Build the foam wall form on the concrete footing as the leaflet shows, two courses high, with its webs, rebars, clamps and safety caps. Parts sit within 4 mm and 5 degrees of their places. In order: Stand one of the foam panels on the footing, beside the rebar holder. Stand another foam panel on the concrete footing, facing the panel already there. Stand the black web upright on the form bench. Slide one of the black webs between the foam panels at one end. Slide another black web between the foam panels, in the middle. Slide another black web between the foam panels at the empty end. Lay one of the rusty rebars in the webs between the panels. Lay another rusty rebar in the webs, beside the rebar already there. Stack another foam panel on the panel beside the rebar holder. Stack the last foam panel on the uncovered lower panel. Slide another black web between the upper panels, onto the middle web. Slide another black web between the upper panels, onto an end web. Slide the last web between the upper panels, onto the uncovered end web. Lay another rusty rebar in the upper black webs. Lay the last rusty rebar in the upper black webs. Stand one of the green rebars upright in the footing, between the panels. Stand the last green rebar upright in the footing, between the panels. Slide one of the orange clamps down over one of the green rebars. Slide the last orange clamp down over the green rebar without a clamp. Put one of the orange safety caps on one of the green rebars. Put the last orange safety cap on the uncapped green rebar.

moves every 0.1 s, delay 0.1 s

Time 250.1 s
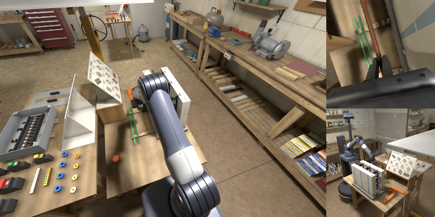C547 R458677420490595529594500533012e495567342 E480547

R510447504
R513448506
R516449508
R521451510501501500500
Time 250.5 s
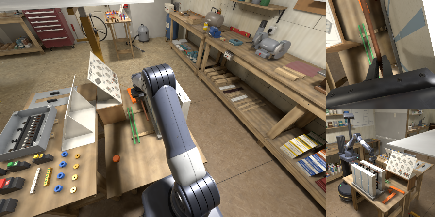C547 R463654423490595528594500533012e500557337 E480547

R525455512
R531462515
R535471517
R540482520
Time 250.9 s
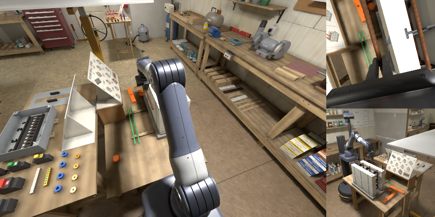C547 R472638428490595529595500533012e506554336 E480547

R544490521
R546496522
R546499523
R544502521
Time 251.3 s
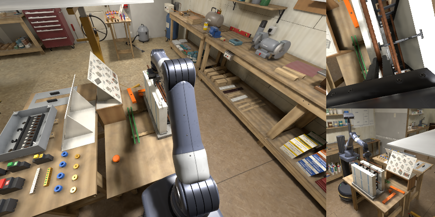C547 R493634439490595529594500533012e516557342 E480547

R538506518
R528510513
R518513508
R508512503
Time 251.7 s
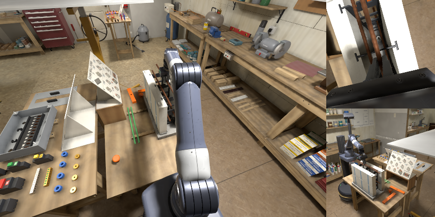C547 R507638446490595529595500533012e521563347 E480547

R503508500
R500504499
hold
hold
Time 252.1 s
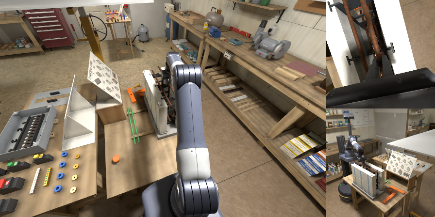C547 R509642447490595529595500532012e522564348 E480547

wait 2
R500499499
R500501499501499500500
R500503499502499500500
R500503499
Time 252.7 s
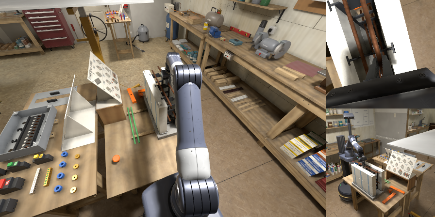C547 R509643447490595530594500533012e522564348 E480547

R500502499
R500503498501499501500
R500504498
R500503499
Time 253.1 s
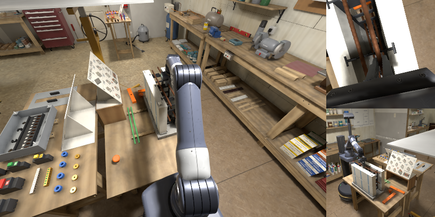C547 R509645447489595531594500534012e522564348 E480547

R500503499
R500503499
R500503499
R500503499
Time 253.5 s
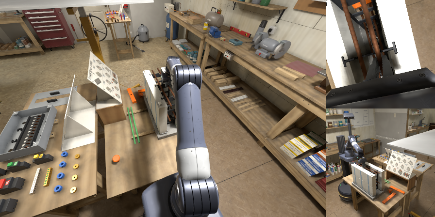C547 R508648447489595531594500534012e522565348 E480547

R500503499
R501503499
R501502499
R500501499
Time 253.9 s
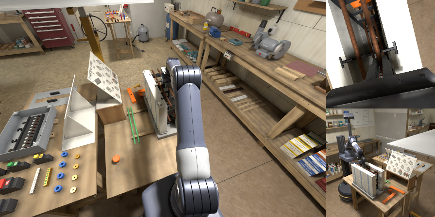C547 R508650447489595530594500534012e522566349 E480547

hold
hold
hold
R500498499
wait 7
R500499499500500500510
R500500499500500500508
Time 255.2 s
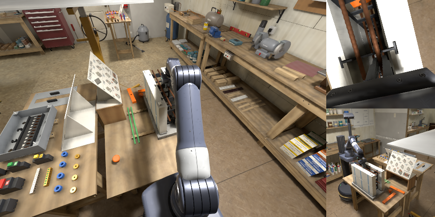C547 R508650447489595530594500534014e522566349 E480547

R500501499
hold
hold
R501500499
hold
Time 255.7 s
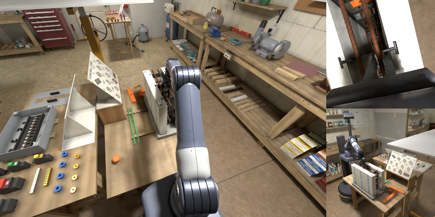C547 R508650447489595530594500534020e522566349 E480547

hold
R500498499
R500493499
R500486499
R501481499
